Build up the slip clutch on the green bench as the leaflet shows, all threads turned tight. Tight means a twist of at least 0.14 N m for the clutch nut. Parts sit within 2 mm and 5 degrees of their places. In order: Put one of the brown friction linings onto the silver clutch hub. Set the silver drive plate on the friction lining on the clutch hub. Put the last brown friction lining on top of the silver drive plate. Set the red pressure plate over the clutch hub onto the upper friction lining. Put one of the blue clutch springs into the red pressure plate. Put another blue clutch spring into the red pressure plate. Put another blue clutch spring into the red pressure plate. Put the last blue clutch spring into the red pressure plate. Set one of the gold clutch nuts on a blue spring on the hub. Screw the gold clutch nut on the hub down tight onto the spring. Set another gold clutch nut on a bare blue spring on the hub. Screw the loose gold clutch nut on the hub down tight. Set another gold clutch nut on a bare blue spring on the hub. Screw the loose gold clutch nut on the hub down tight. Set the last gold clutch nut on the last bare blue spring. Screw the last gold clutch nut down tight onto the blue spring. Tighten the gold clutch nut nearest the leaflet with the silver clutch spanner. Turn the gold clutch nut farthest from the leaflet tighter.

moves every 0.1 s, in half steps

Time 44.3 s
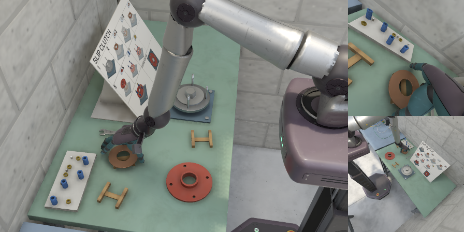C547 R461748439504600500404504529096t515496624i524627613m504635617r491533567l480533562e510610438

Ri500501499
Rt502515501i500502498m499494503
Rt502514499i500502498m499494503
Rt502511500m499494503
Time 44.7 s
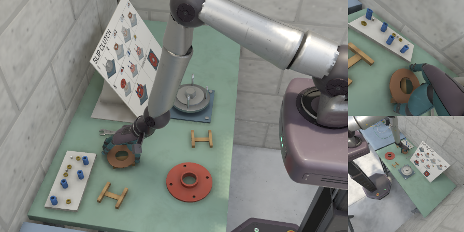C547 R461748439504600500404504529096t518513625i523625614m503628621r491533567l480533562e510610438

Rt501507500m500494503
Ri500502498m500494502
Rt501502501m500494503
R502500502
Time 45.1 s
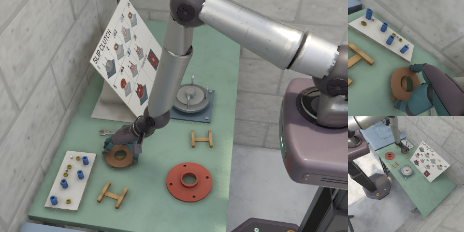C547 R461748439504600500404504529090t519518626i523623616m503623623r491533567l480533562e510610438

Rt502503501i501502499
Rt502503500
hold
Ri500502498
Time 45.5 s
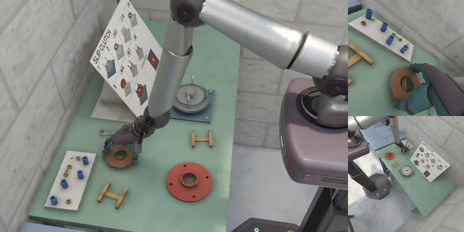C547 R461748439504600500404504529091t521518627i524624615m503623623r491533567l480533562e510610438

hold
hold
hold
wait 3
R511478504
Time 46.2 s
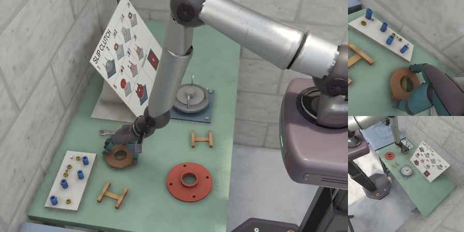C547 R461748439504600500404504529090t521518626i523623616m503623624r491533567l480533562e510610438

R522456509500500502500
R548440522506506519500
R573436533512512536500
R598438544514518548500
